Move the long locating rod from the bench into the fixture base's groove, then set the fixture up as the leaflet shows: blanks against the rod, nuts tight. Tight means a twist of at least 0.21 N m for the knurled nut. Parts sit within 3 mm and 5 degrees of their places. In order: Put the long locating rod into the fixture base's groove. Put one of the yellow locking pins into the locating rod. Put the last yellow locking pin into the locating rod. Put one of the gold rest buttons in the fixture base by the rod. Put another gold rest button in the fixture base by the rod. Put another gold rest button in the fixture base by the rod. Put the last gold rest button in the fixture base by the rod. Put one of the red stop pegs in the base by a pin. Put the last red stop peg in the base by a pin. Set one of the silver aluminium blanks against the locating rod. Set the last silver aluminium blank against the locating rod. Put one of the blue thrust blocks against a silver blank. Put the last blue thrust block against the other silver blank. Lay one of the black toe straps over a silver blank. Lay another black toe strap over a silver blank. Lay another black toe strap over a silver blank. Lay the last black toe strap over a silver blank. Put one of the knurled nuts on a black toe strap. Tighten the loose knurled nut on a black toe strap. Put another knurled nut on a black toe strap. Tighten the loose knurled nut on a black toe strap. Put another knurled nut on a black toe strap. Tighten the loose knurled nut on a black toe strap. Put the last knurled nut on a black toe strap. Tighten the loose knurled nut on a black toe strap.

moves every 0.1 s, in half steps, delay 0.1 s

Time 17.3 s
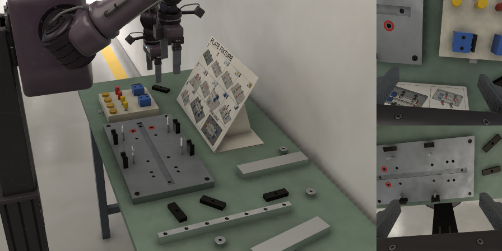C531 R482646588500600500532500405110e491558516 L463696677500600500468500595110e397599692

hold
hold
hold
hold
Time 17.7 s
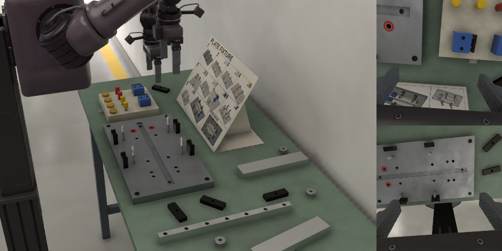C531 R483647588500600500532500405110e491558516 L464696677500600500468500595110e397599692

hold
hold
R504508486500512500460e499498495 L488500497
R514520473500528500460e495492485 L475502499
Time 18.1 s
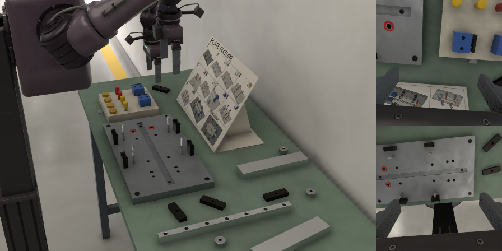C531 R483647588500600500531500405110e491558515 L464696677500600500468500595110e396599692

R522536455500552500460e497492470 L451504501
R530550439500572500500e511514458 L429504502
R533558429501582498460e522538448 L415506502
R536562428501586498460e524548444 L412508503
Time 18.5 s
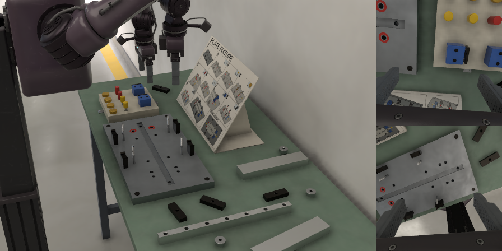C531 R489656578500600499487499401080e493561506 L452697678500600500468500595110e382600692

R538562429500588500471e519548444 L416510504
R539562428500588500500e519560441 L425508504
R539562428500588500500e514560438 L445506502
R539562428500588500500 L466502498
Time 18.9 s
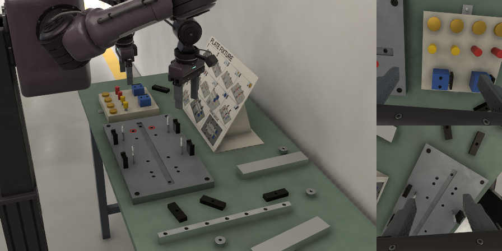C531 R497670562499600500428499430050e497573492 L434699679500600500468500595110e366601688

R539562428501588498500 L482500499
R539564428499588497500
R536562428498586499500
R536560428500586500500
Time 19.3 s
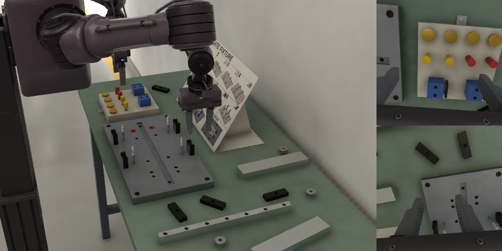C531 R506684547500600500400500490044e495584480 L431699679500600500468500595110e364601687

R538562429501588498500
R538562429501588498500e481552454
R536562428500586500500
R536560428500586500500
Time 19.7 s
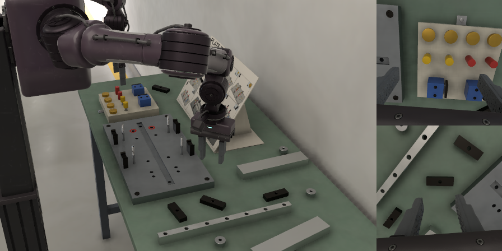C531 R514698532500600500416500555044e491594470 L431700679500600500468500595110e364601687

R536558433501584498500
R531558440501578498500
R520546458498550499500
R510532480498522499500
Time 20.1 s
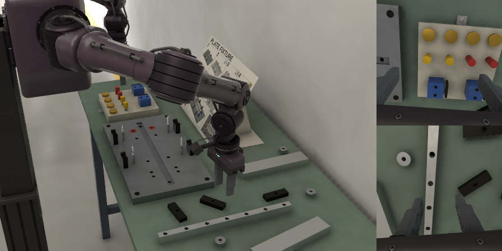C531 R522711518500600500462500593044e489601466 L432699679500600500468500595110e364601687

R502516497
R498504499
hold
hold
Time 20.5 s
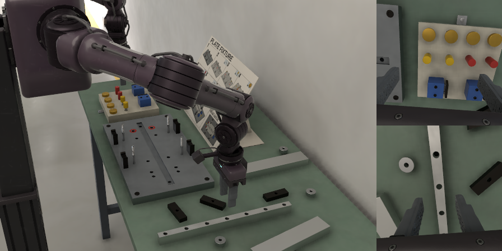C531 R523715517500600500467500594044e489602466 L432699679500600500468500595110e364601687

hold
hold
R497500498
R497498498 L499500502
hold
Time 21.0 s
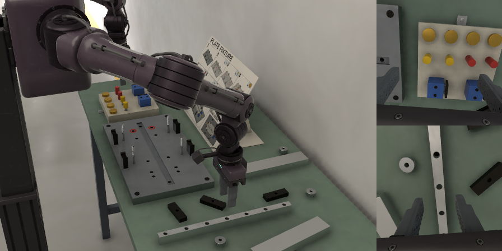C531 R522715516500600500466500594044e489602466 L432700679500600500468500595110e364601687

hold
hold
R499510497
R499524497
R498542499e512514519
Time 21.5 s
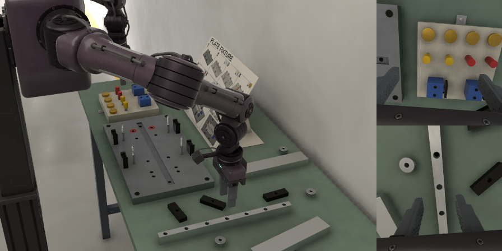C531 R522715516500600500466500594044e489602466 L432700679500600500468500595110e364601687

R500554500e515522525
R500548500
R500532500
R499512497
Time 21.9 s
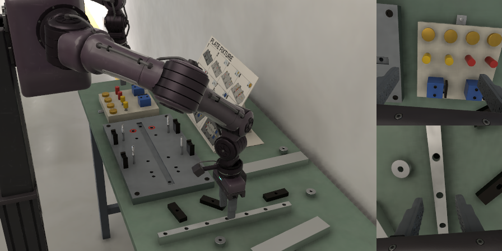C531 R523726517500600500466500594044e492607471 L432700679500600500468500595110e364601687

R497502498
hold
hold
R500514500
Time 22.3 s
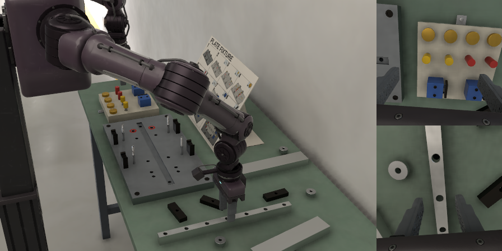C531 R523727516500600500466500594044e491608471 L431700679500600500468500595110e364601687

R500530500
R498536499
R499532497
R498518499
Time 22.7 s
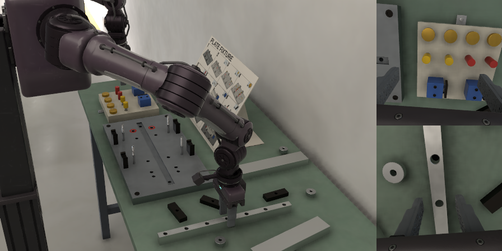C531 R523734517500600500466500594044e493612474 L432700679500600500468500595110e364601687

hold
hold
R499498497500500500460
R499500497500500500460
R500500500500500500460
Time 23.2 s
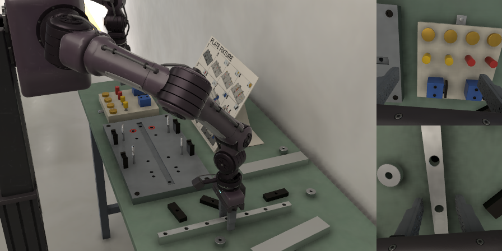C531 R523735517500600500466500594044e493612474 L431700679500600500468500595110e364601687

hold
R498498499
R497498498501500498464
hold
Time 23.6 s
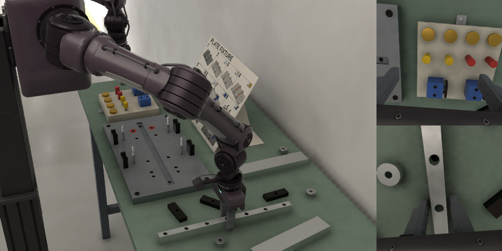C531 R523735517500600500466500594019e493612474 L432700679500600500468500595110e364601687

R498498499500500500500
hold
hold
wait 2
R498482499
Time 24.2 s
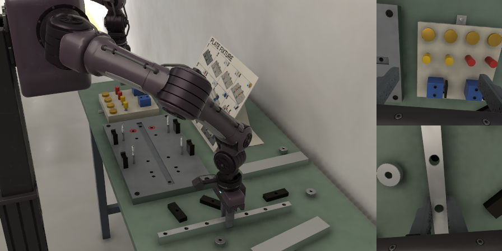C531 R523735517500600500466500594018e493612474 L432700679500600500468500595110e364601687

R497460501
R495428509
R484406519500498500500 L497498498
R477416535500488500500
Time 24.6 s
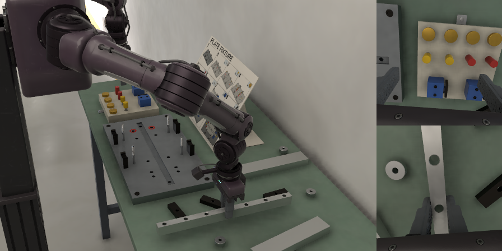C531 R522722519500600500466500594018e491606469 L432699679500600500468500595110e364601687

R468438549500476500500
R462460563500468500500
R456474574500464500500
R449484581500462500500e530498555
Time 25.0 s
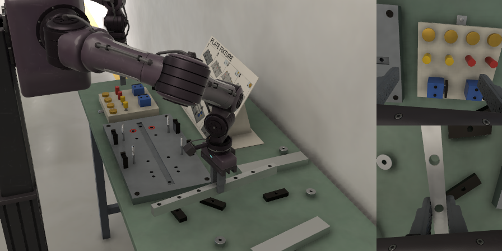C531 R515713530500600500449500586018e492603471 L432699679500600500468500595110e364601687

R446488586502462501500e532500568
R444488585502464501500e530502571
R444488585500464500500e528502577
R445488584500462500500e524504584
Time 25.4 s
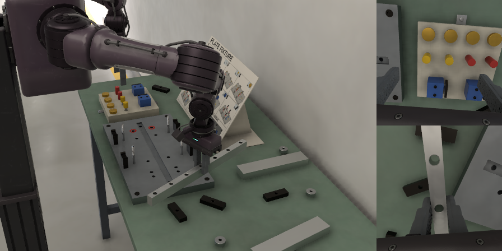C531 R504712549500600500426500568018e499603484 L432700679500600500468500595110e364601687

R446488586502462501500e520500584
R445490584502462501500
R447488585503462499500
R445488584501464498500
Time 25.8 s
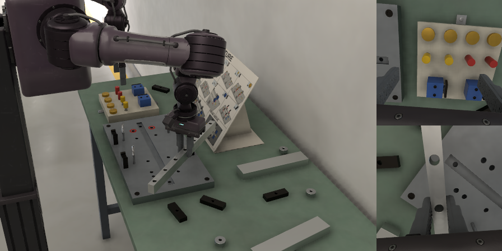C531 R491710571500600500408500540018e503604507 L432700680500600500468500595110e364601687

R445488584500464500500
R447488585502462501500
R447488585503462499500
R445488584501464498500
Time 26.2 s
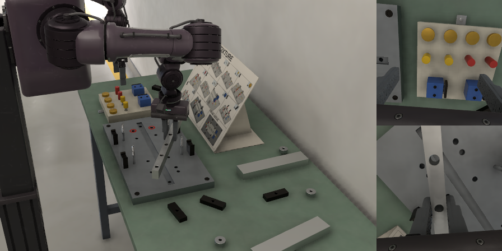C531 R479708590500600500401500512018e501605528 L432700680500600500468500595110e364601687

R445488584500464500500
R449490581502462501500
R451494578503462499500
R455508567503464499500
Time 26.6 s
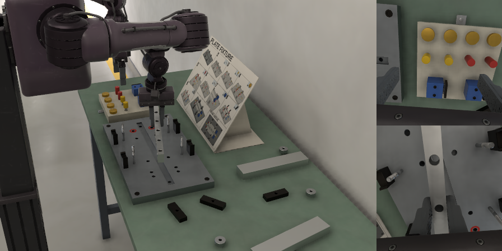C531 R469707607500600500401500486018e496605543 L432700680500600500468500595110e364601687

R463524555502468501500
R473550542502480501500e459548550
R482568531e462580529
R489562514e471578510
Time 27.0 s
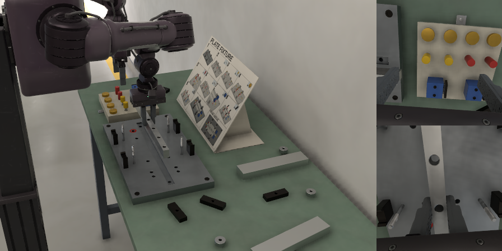C531 R462716619499600500406499466018e487610556 L431700680500600500468500595110e364601687

R496542500501502498500e480554502
R499520495e490526501
Re496508502
hold
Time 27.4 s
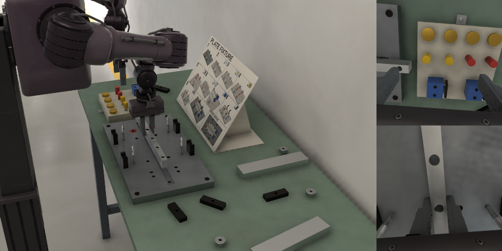C531 R461725620500600500406500467018e483622557 L432700679500600500468500595110e364601687

hold
R505498484498500503500
R511502467498500508500
R518506446496500511500
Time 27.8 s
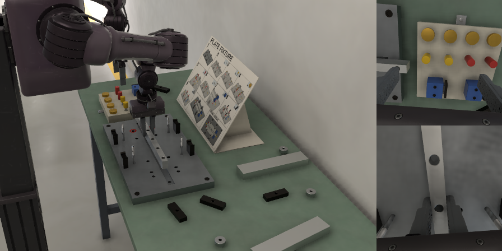C531 R462725618498600499406498467018e483622556 L431700680500600500468500595110e364601687

R523508434495500513500
R521506442496500511500
R512504461498500508500
R503504479
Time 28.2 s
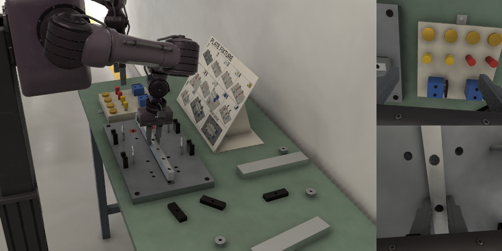C531 R467727606489599497406489467018e490623547 L432699679500600500468500595110e364601687

R497504493499500502500
R498504499
R500502500
R504500498
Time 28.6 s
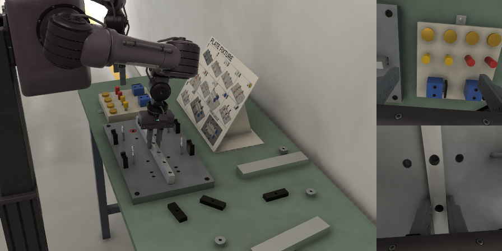C531 R467729605488599496406487467018e490624545 L431700680500600500468500595110e364601687

R504498498501500498500
R502498497504500486500
R498498496507500476500
R498500496506500483500
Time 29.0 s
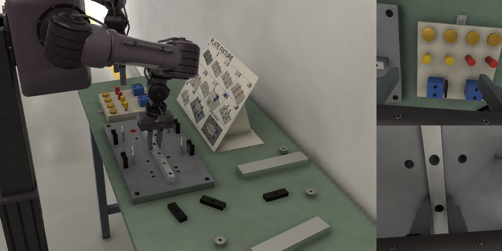C531 R467730605497600499406497467018e490624545 L432700679500600500468500595110e364601687

R497502498
R497502498
hold
hold
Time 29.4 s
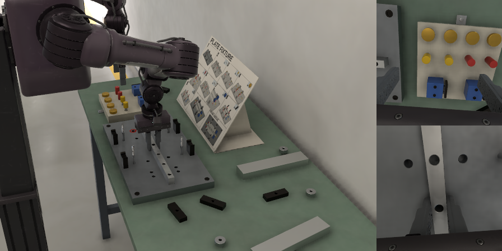C531 R467731605500600500405500467018e490624545 L432700680500600500468500595110e364601687

R499502495500500500515
hold
hold
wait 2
R498498499
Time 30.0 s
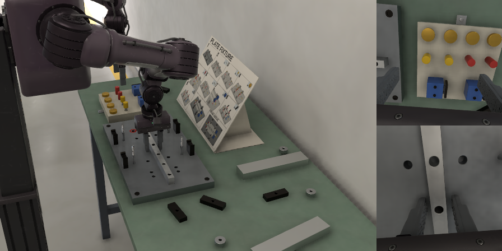C531 R467731605500600500405500467033e490624545 L432700679500600500468500595110e364601687

R498496499 L498500496500500500460
R499484495 L502512492500500500460
R501468487 L508526486500500500460
R508458463 L517548475
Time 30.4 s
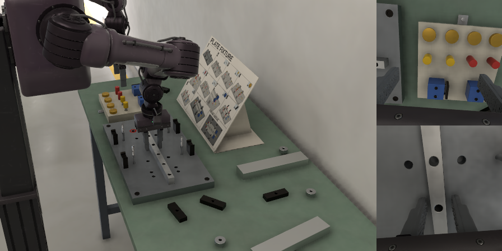C531 R467728604500600500405500467033e492623544 L432703678500600499468501595103e367601688

R516456435500502500500 L523564469500498500460
R522464413500504500500 L516556477502500501460
R524474402500504500500 L507536488501500498460
R523480399500504500500 L501516494501500498473
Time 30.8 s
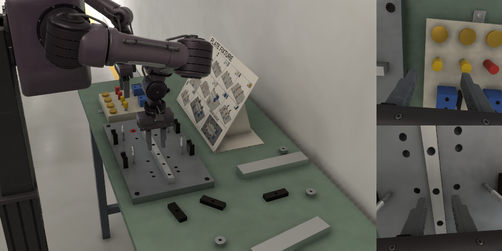C531 R472720587500600500405500469033e500616527 L437715674499600500467500595046e378603691

R520480400500504500500 L495504497
R522480401500504500500
R525480401499504502500
R525480401499504502500
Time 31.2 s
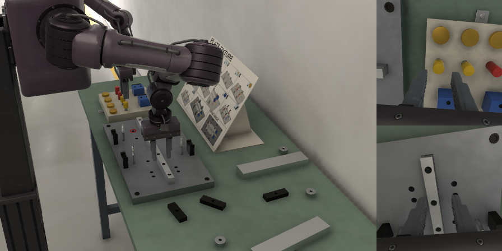C531 R477716565500600500404500472033e502611505 L436715674500600500467500595033e378603691

R525480401498504499500
R523480399498504499500
R523480399500504500500
R523480399500504500500
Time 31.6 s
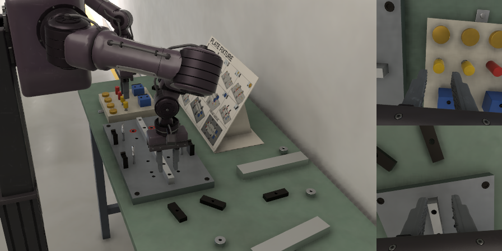C531 R482712547500600500403500475033e500606487 L436715674500600500467500595033e378603691

R523480399500504500500
R523480399499504502500
R525480401499506502500e420492403
R525480401
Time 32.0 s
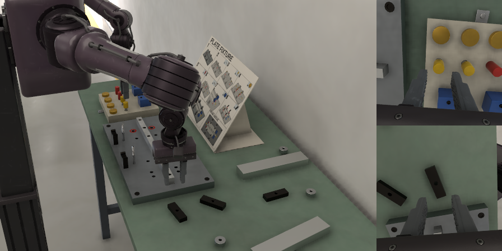C531 R487707525499600500402499478033e486601463 L436715674500600500467500595033e378603691

R523480399498504499500
R525480401498504499500
R525480401498504499500
R523480404500504500500
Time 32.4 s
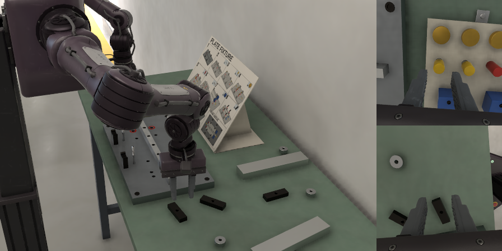C531 R493703503500600500402500481033e466601445 L436715674500600500467500595033e378603691

R521482410500504500500
R515486432
R509492458498502499500
R504496481498502499500
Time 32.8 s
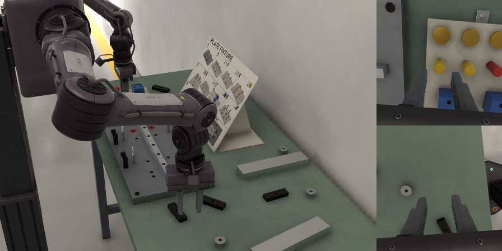C531 R497700485500600500401500484033e448602438 L436715674500600500467500595033e378603691

hold
hold
hold
hold
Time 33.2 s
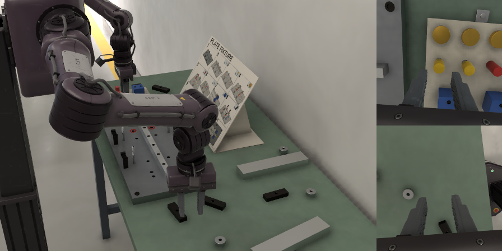C531 R497699485500600500401500484033e448602438 L436715674500600500467500595033e378603691

hold
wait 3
L498510499
L498522499
L498532499
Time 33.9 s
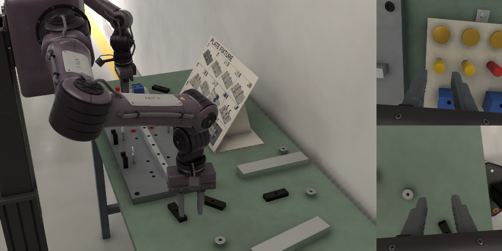C531 R497699485500600500401500484033e448602438 L436716674500600500467500595033e379603691

L498538499
L498536499
L496526500
L497512501
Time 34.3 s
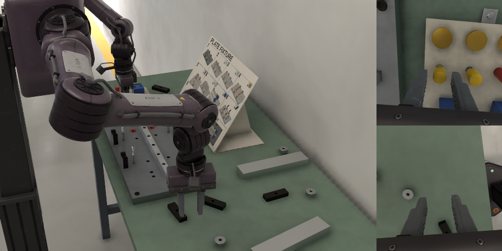C531 R497699485500600500401500484033e448602438 L436725674499600500468500595033e384605692

hold
hold
L498498499498500499467
hold
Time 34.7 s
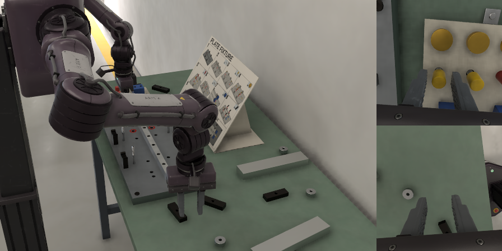C531 R497699485500600500401500484033e448602438 L436726674499600500467500595033e384605692

hold
hold
L498500499
hold
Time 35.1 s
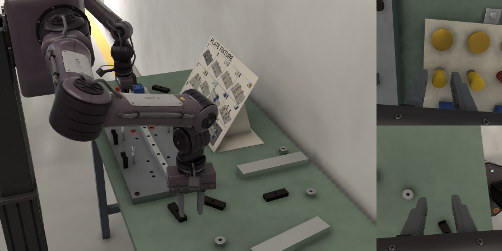C531 R497699485500600500401500484033e448602438 L436726674500600499467501595019e384605692

hold
hold
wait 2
L498484499
L498462499
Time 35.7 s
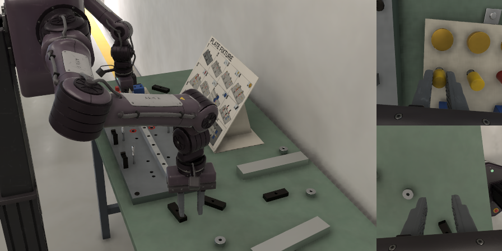C531 R497699485500600500401500484033e448602438 L436725674500600499468500595018e383605692

L498432499
L502414489
L515432455500504500500
L530462422502510501500
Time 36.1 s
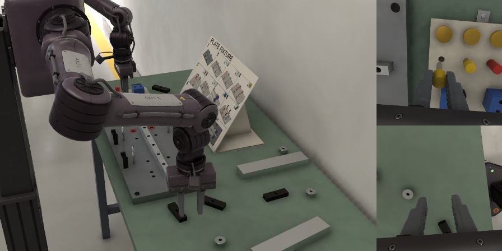C531 R497699485500600500401500484033e448602438 L437710670500600499469501595018e377602691

L540484405502514501500e586504512
L543494400500514500500e604502506
L542496399498514499500e609504497
L537498399498514499500
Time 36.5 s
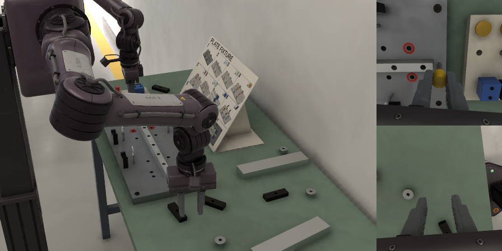C531 R498700485500600500401500484033e448601438 L447708648500600500479500598018e398603692

L536496400500514500500
L537496399500514500500
L540496398498514499500e619512453
L540496398498514499500
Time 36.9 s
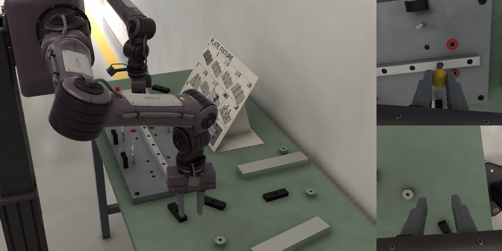C531 R497699485500600500401500484033e448602438 L456707626500600500489500599018e424607685

L540496403500514500500
L540496403500514500500
L538496402498514499500
L538496402498514499500e578508416
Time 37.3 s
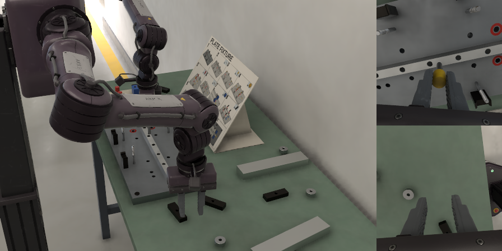C531 R497700485500600500401500484033e448602438 L464707607500600500499500600018e441609674

L538498402498514499500
L538496402500514500500
L538496402500514500500
L538496402498514499500
